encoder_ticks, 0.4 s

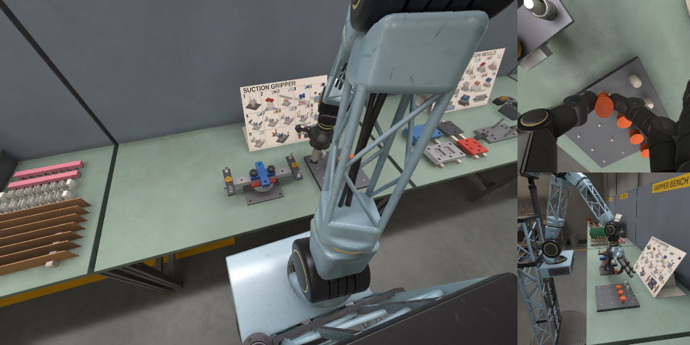R joints 6 13 -22 133 8 33 3, 474 -208 108, 4 -3 -100, 80 -60 6, 12, tips 0 -19 174, 30 108 170, 0 16 176, -30 112 168. Torso joints 463. Base. Head -17 54. Camera 10 182 755, 56 -17 -81, -29 -96 0
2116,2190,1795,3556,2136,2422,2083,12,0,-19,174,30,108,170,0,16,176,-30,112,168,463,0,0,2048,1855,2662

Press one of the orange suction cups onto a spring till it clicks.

2012,2102,1810,3544,2059,2517,2260,0,0,1,165,30,108,170,0,-15,160,-30,109,170,463,0,0,2048,1856,2662
